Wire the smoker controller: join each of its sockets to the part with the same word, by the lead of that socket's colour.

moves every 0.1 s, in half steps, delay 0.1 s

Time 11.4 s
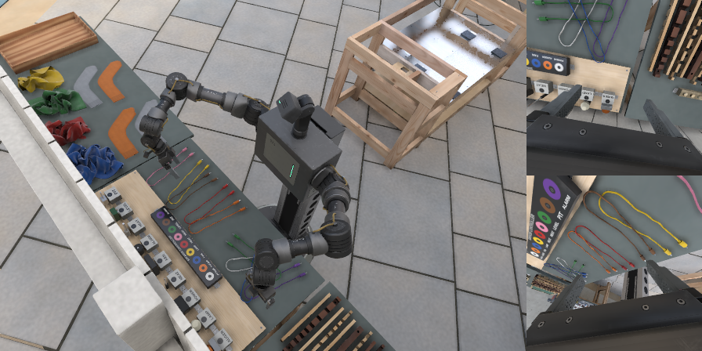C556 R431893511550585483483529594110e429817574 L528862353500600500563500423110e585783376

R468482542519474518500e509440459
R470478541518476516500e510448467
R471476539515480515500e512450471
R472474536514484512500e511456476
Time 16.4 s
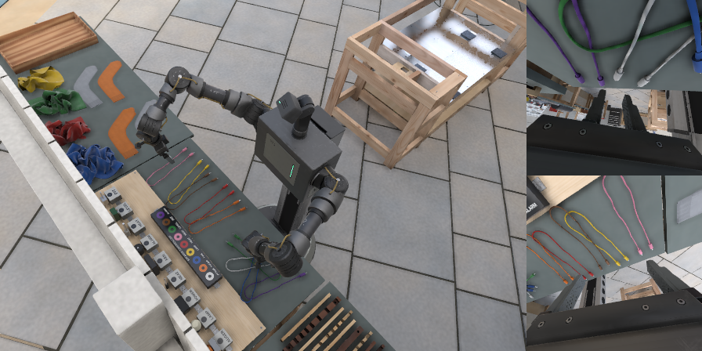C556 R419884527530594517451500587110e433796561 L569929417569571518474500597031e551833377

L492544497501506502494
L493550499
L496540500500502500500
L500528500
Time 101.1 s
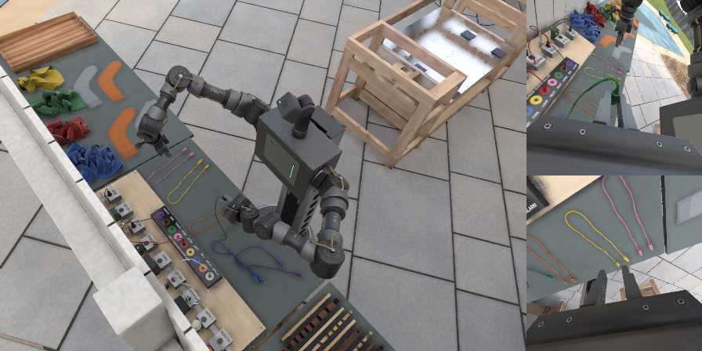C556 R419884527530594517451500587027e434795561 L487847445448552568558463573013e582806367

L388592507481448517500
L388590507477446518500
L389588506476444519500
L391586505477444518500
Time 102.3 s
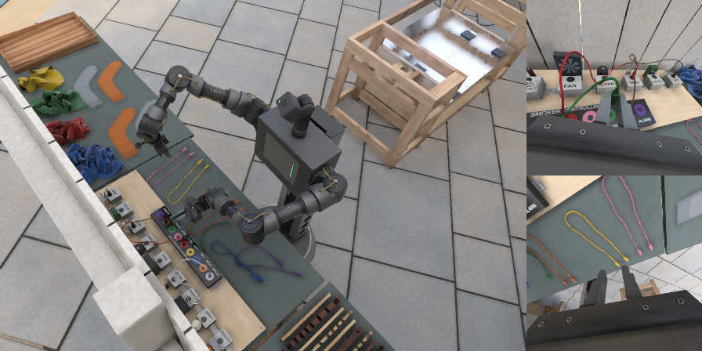C556 R418884527530594517451500587027e434794561 L431907447418545466461499592013e520847412

L489562494
L496534495
L498514496
L499504498
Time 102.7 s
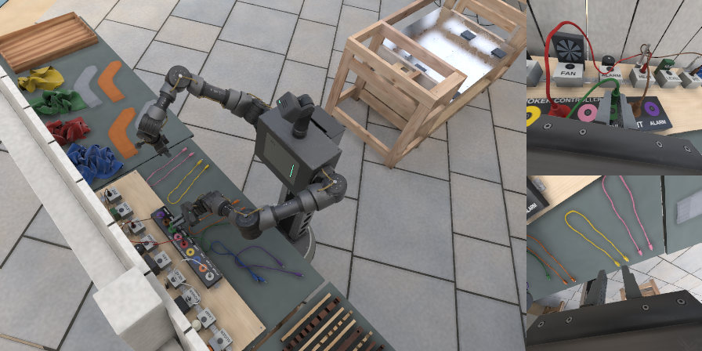C556 R419884527530594517451500587027e434794561 L429918447420545461456500590013e518854422

hold
hold
hold
L498510505
L496520511499498498500
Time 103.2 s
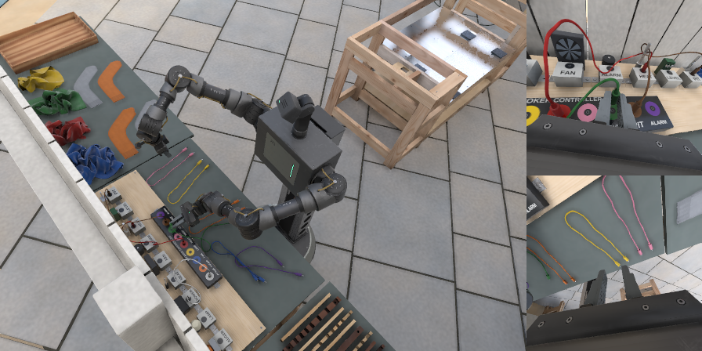C556 R419884527530594517451500587027e434794561 L429918447420545461456499590013e518855422

L496524511
L500518504
L500514500
L502512499
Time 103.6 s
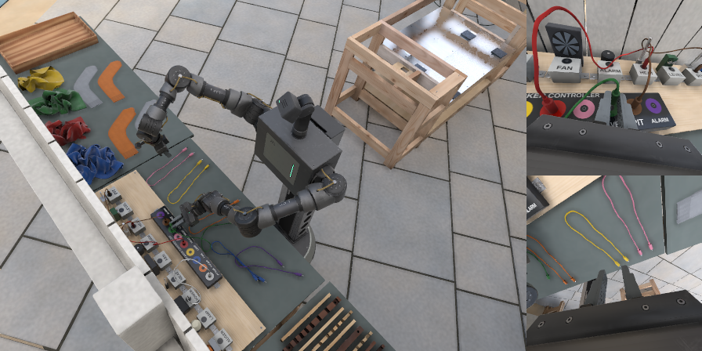C556 R419884527530594517451500587027e434794561 L428922448421545460455500589013e517857425

L502510499
L502510499
L500510500
L500510500
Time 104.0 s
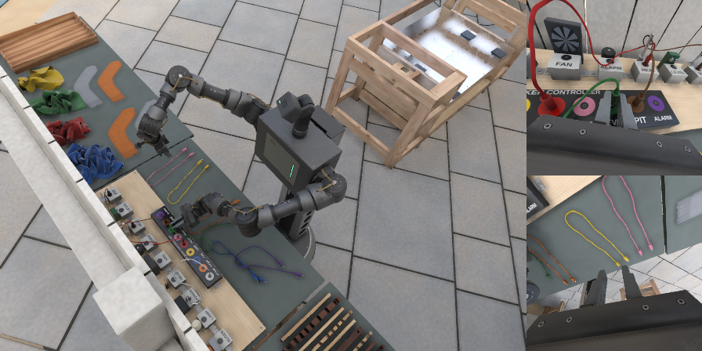C556 R419884527530594517451500587027e434794561 L428924448420545460455500589013e517858426

hold
hold
hold
L500512500
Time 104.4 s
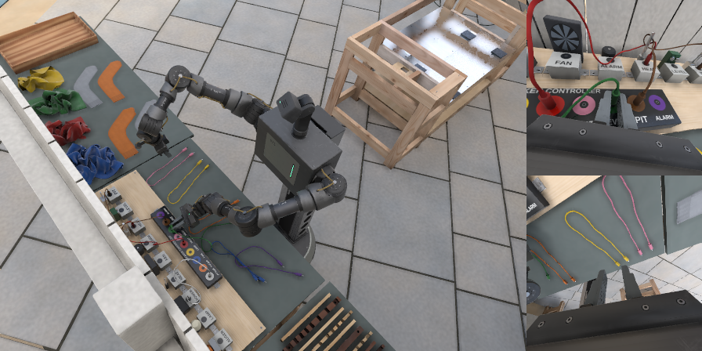C556 R419884527530594517451500587027e434794561 L428925448420545460455500589013e517858426

L500518500501500497500
L500524500503502497500
L500530500
L500530500502500495500e506520499
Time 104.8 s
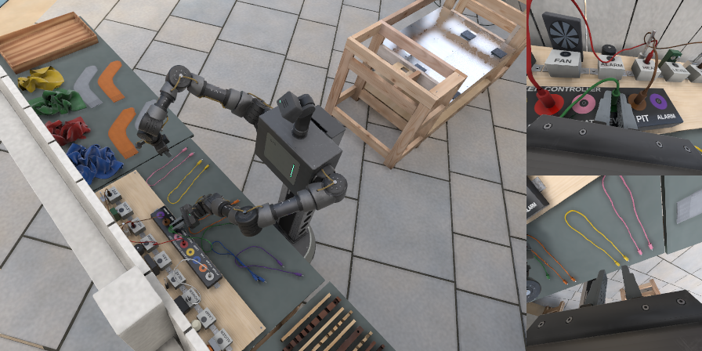C556 R419884527529594517451500587027e434794561 L428927448420545460455500589013e517859427

L500530500503500492500e508524499
hold
L500528500
L500518500502502495500
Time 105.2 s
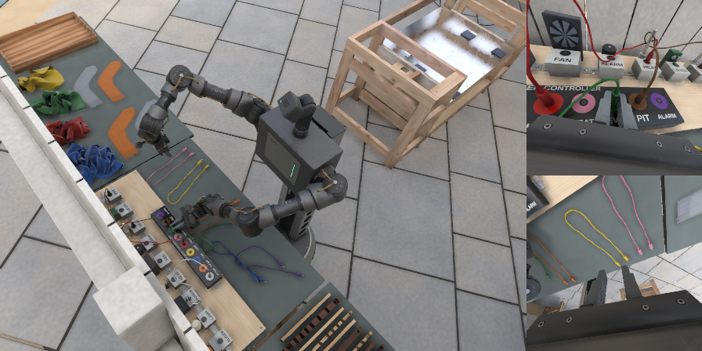C556 R420883527529594517451500587027e434794561 L428927448420545460455500589013e518861427

L500508500501502497500
L500502500
L500500500
hold
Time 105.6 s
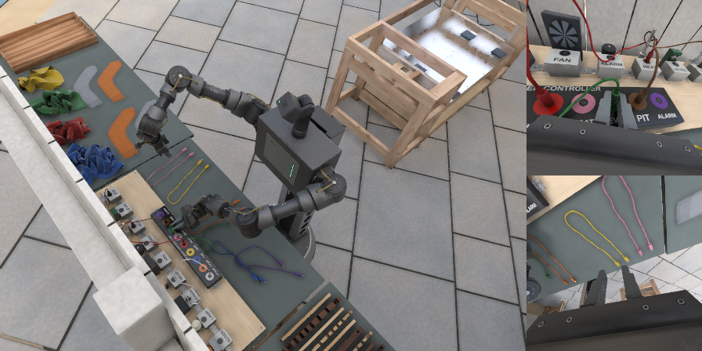C556 R419884527530594517451500587027e434795561 L428927448420545460455500589013e518860426

L500500500500500500500
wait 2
L500498500
hold
L500496500
hold
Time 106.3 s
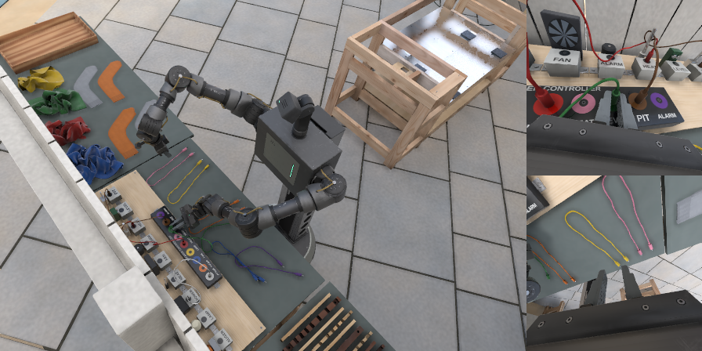C556 R419884527530594517451500587027e434794561 L428927448420546460455500590013e518860426

hold
L500496500501500502515
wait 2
L500496500498500501500
L503502501
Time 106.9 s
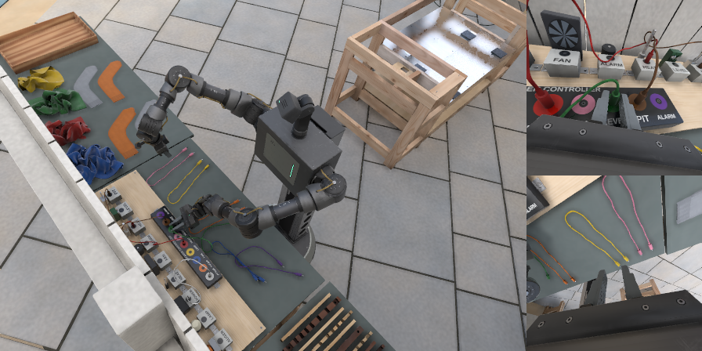C556 R419884527530594517451500587027e434794561 L428927448420546461455499589027e518860426

hold
hold
hold
L517486508
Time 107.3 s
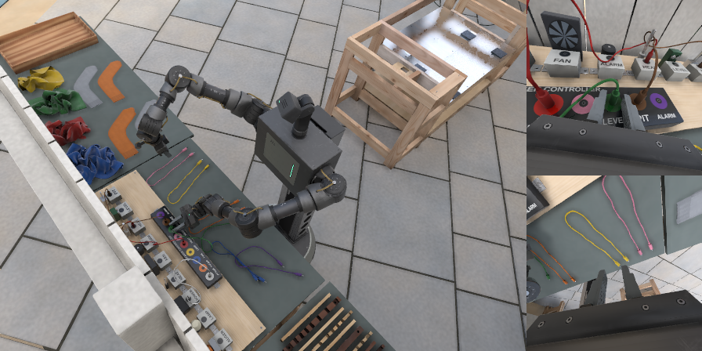C556 R419884527530594517451500587027e434794561 L428927448420545460455500590028e518860426

L532468514
L539438520494508496500
L536414519484518494500
L524392511473530488500
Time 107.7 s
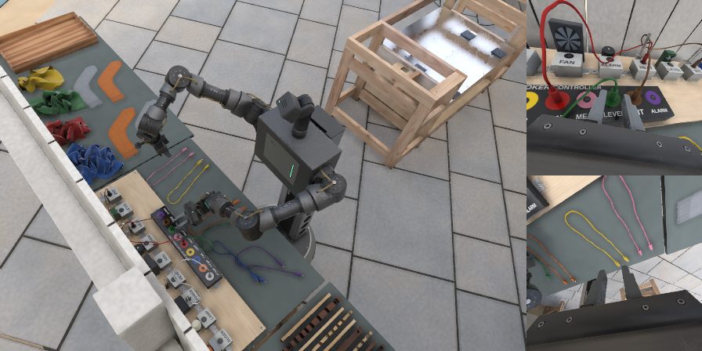C556 R419884527530594517451500587027e434795561 L433921451420546461457501590028e519859421

R504500498500500500504 L518386497464540483500
R519506488501502497500 L529398477459546481500
R540512472 L549420457458548479500
R568522451502506495500 L575446435467538464500e538410425
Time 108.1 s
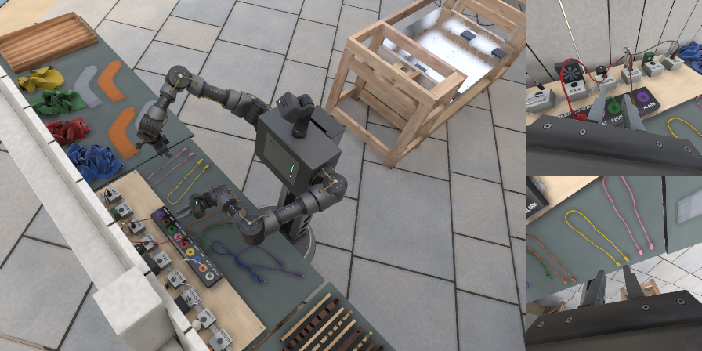C556 R420884526530594517451500587031e434795561 L438900451416546472481525595028e521847411

R590526435501510493500 L591468424476524449500e532418443
R609532423503514488500 L602484417481512441500e528394464
R617536417504516483500 L605492416484504437500e526366480
R624538414503518481500 L608496412490494437500e527352497
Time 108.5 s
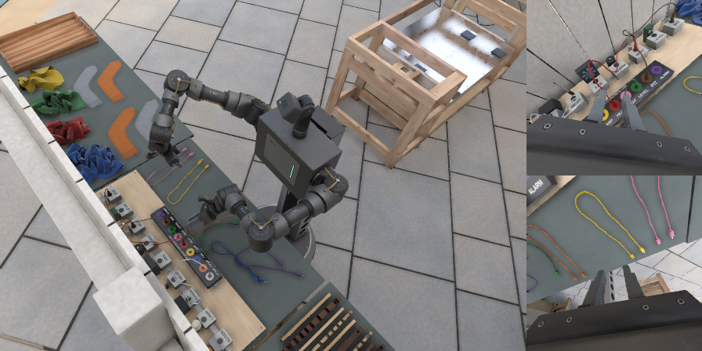C556 R436889515535592517456501590031e432799557 L455893437427565478511542590028e528829398

R625538412503520481500 L612498411494486435500e530356509
R627538411505522481500 L616496411499478437500e534384507
R629538410505522481500 L617494413503472440500e535408505
R629538410505522481500 L617492413507466445500e538438492
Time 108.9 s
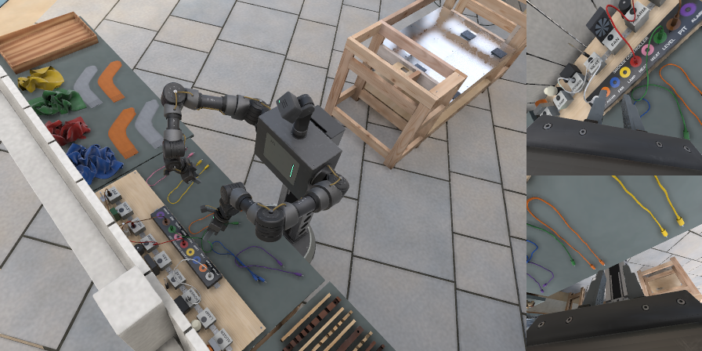C556 R460897498548586514468502595031e429809545 L476892421461587471522540589028e534803398

R626538409504522479500 L615492414510462448500e539448490
R623542411504522479500 L613490419516458456500e550466470
R621550411503520481500 L612488422524452464500e560484453
R612568417504518483500 L611490424527450471500
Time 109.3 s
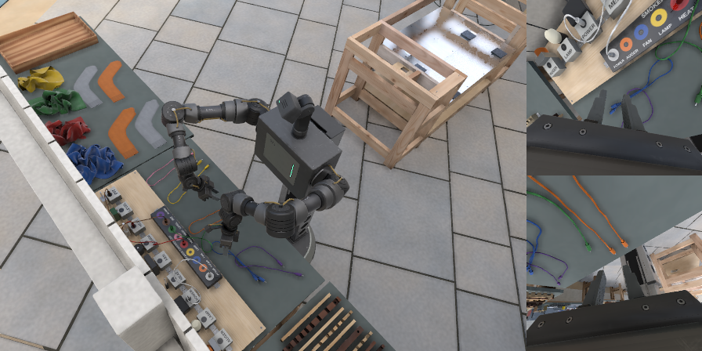C556 R485905480561579510482502598031e430823531 L498890404499596473511527596028e542792395

R599586427503518486500 L610490422526448474500
R568594449502514488500 L607488424524448479500
R538588473501510491500 L605488425521446482500e583500449
R513564490500506496500 L602486428518446486500e587492459
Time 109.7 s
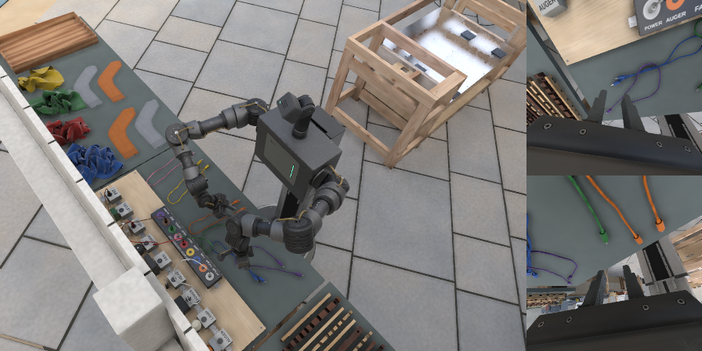C556 R504920467569572505493500600031e435842518 L520888389522597494480511597028e558793382

R504540498 L601486426515444489500e590498461
R500518500 L600488424513442494500e600508459
L600490423510444498500
L586490431507454497500
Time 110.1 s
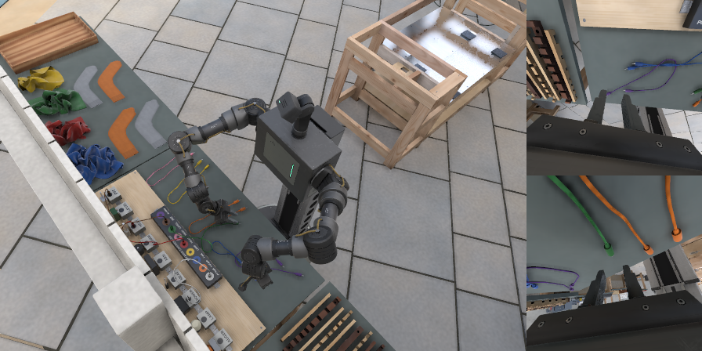C556 R506929466571570503495500600031e437850516 L539886374527595515445503584028e577793373

L568492445506466498500
L543494464504478498500
L524496481500488500500
L509498492499494498500
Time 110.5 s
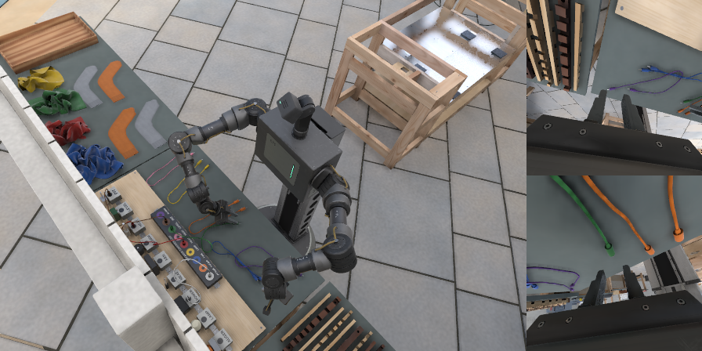C556 R506929465571571503496500600031e437849516 L554884363522594526425499567028e591795369

hold
L500500500
hold
hold
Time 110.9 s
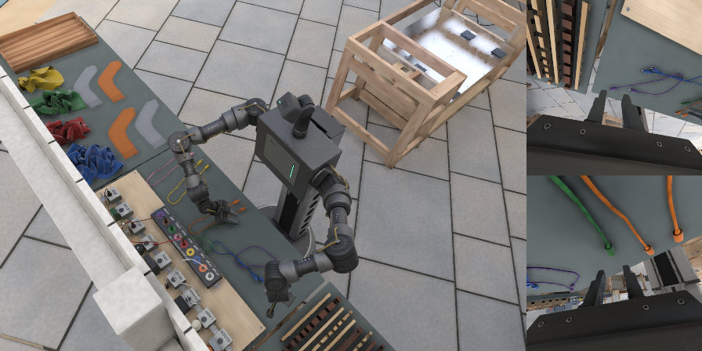C556 R506929465571571503496500600031e437849516 L555884362522594526424500564028e592796369

hold
R502524499500498500496
R504548498500496500493e514522483
R503554501e514526483
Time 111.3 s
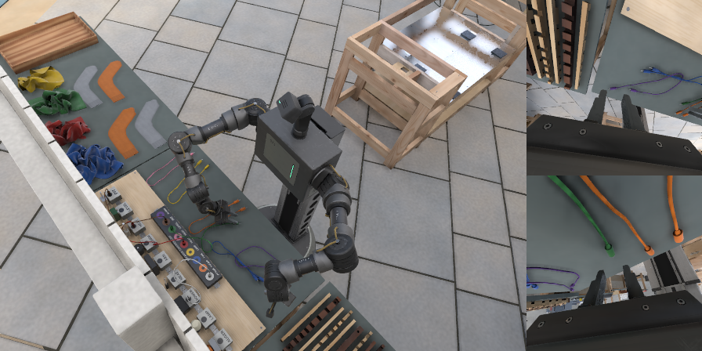C556 R506931465571571503495500600031e437850516 L555884362522594526424500565028e592796369

R500542500
R500528500
R500518500
hold
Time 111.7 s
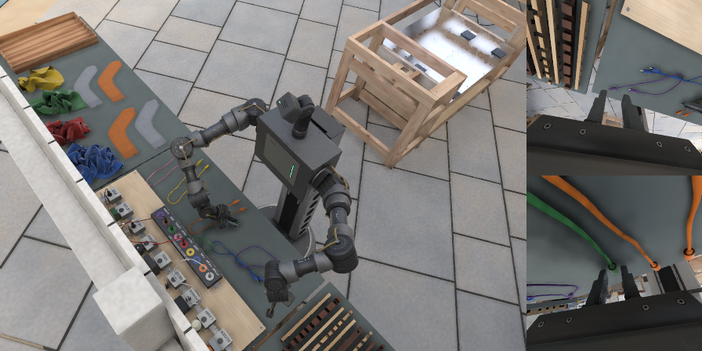C556 R506939465571570505494500600024e440855513 L555884362522594526424500565028e592796369

hold
hold
R501504502500500500476
hold
hold
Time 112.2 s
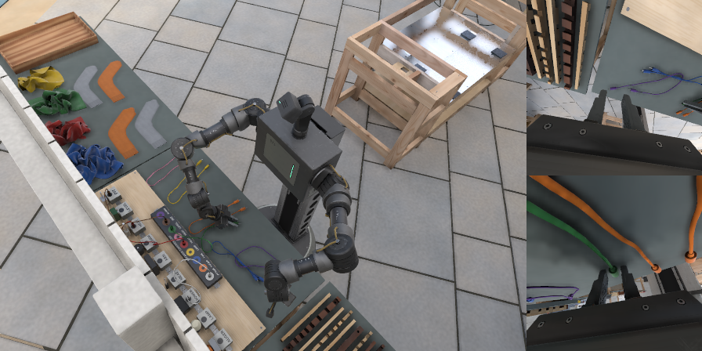C556 R506940465571570504494500600024e440855513 L555884362522594526424500565028e592796369

hold
hold
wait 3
R487482501
R473456503499500503500
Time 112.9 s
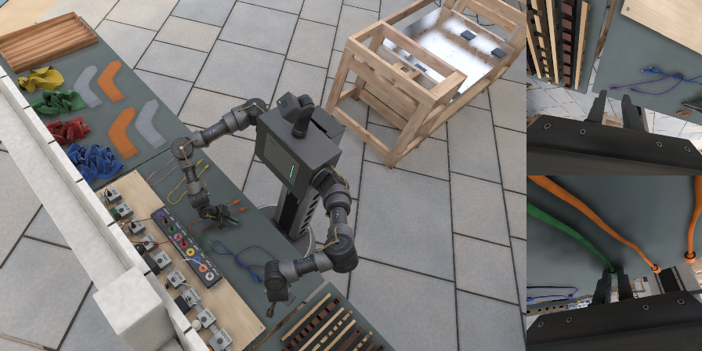C556 R506940465571570504494500600012e440855513 L555884362522594526424500565028e592796369

R454420504495496509500
R440396508493492514500
R426376510490490517500e470380532
R420364510487488521500e478366540
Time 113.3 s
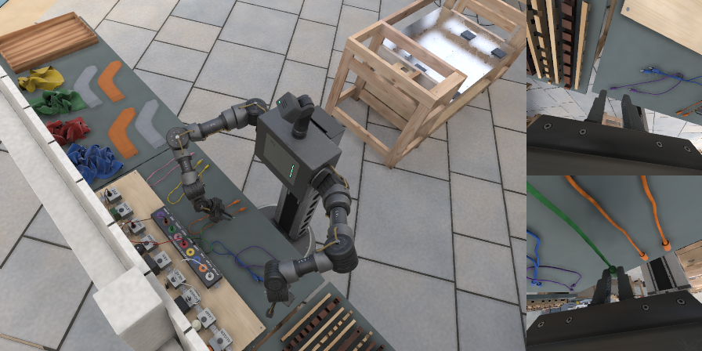C556 R496924466566575504491503600012e435844517 L555884362522594526424500565028e592796369

R415358510486486523500e488362542
R413360509485486526500e499366544
R413362509486486528500
R411362510485484530500
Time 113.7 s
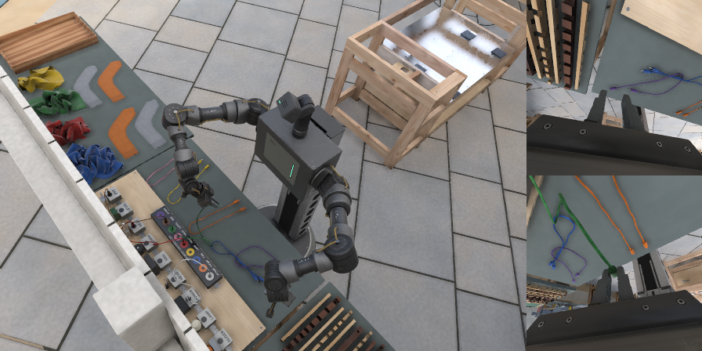C556 R479896468552585501481511598012e432817526 L555884362522594526424500565028e592795369

R402366509483484531500
R393374509483484531500
R378388511481484532500
R364402512482482534500e534416540
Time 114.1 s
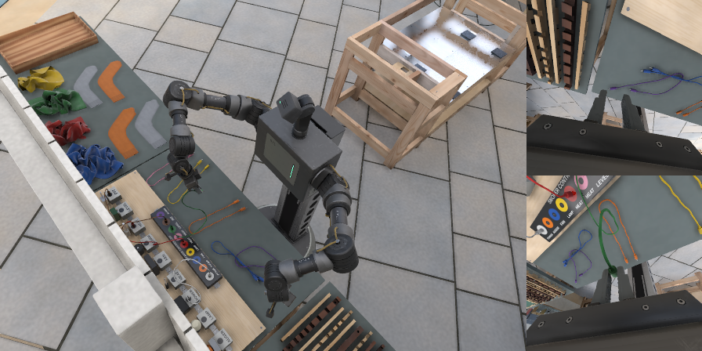C556 R460870470534594494468517593012e436794536 L555884362522594526424500565028e592795369

R351418514482482534500e532432534
R345432514483482536500e525450528
R337446515481484536500e515470524
R334454514481484536500e506486519
